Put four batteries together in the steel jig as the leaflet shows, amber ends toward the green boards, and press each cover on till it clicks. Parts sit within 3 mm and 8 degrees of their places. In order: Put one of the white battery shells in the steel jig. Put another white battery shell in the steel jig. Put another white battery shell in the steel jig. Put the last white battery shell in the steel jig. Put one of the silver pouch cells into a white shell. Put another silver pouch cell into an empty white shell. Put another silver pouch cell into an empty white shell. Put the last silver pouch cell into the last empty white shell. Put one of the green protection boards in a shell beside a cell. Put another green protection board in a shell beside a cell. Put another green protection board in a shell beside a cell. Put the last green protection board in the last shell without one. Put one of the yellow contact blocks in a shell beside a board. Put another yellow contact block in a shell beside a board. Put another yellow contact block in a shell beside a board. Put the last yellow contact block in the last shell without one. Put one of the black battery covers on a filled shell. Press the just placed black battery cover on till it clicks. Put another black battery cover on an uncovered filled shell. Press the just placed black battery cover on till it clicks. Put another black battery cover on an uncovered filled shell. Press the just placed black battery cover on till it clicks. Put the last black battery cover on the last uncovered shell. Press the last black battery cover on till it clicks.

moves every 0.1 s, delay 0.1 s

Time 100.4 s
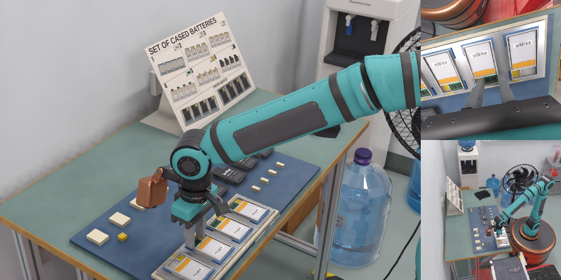C532 R494709472500600500444500417030

R499494502500502500500
R500489515500509500500
R500488532500518499500
R501490548500525499500
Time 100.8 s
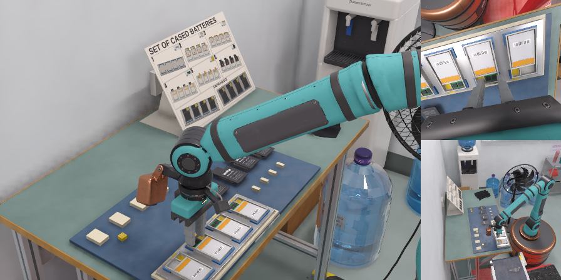C532 R494706475499600500439499421027

R501495559500530500500
R502499564500532500500
R501501567500533500500
R501501567501534499500
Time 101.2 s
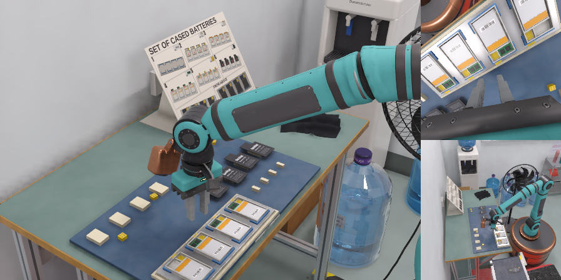C532 R495704495499600499415499447027

R502501567501534499500
R502501567501533499500
R502501567501533500500
R502501567501533499500
